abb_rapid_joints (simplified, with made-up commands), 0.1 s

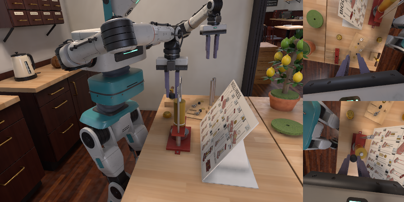R joints 105 11 -94 105 105 -85 -18, 348 21 246, -1 0 -100, 93 36 -1, 27. L joints 102 71 -75 102 100 -115 -16, 400 395 348, 0 0 -100, -77 -64 0, 30. Torso joints 363. Base. Camera 720 -680 571, -52 75 -41, 83 55 -6
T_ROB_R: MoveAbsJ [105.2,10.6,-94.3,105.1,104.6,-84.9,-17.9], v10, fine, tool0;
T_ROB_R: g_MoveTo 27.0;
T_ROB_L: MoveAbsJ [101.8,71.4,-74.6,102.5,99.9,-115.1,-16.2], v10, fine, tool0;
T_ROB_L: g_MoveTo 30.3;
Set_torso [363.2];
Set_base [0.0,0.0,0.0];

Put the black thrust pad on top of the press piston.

T_ROB_R: MoveAbsJ [105.0,7.6,-94.0,99.3,104.4,-85.6,-20.5], v300, fine, tool0;
T_ROB_R: g_MoveTo 0.0;
T_ROB_L: MoveAbsJ [101.9,71.4,-74.5,102.4,100.0,-115.1,-16.2], v10, fine, tool0;
Set_base [0.0,0.1,0.0];
